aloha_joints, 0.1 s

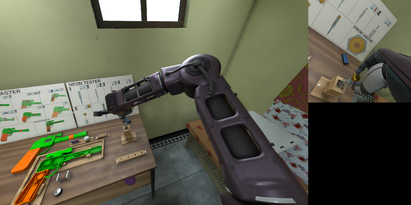R joints 115 5 -119 96 73 -63 98, 527 76 174, 1 -1 -100, 100 -1 1, 10, tips 12 23 104, 13 54 105, 6 37 56, -9 34 50, -18 33 45. Torso joints 605. Base. Camera 137 -15 560, 79 -13 -61, -16 -99 0
[2.014, 0.087, -2.070, 1.677, 1.279, -1.106, 1.715, 0.12, 0.012, 0.023, 0.104, 0.013, 0.054, 0.105, 0.006, 0.037, 0.056, -0.009, 0.034, 0.050, -0.018, 0.033, 0.045, 0.605, 0.000, 0.000, 0.000]

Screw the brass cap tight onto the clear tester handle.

[1.967, 0.243, -2.038, 1.711, 1.295, -0.801, 1.141, 0.12, 0.013, 0.023, 0.104, 0.013, 0.055, 0.105, 0.006, 0.037, 0.060, -0.009, 0.033, 0.053, -0.018, 0.034, 0.047, 0.605, 0.000, 0.000, 0.000]
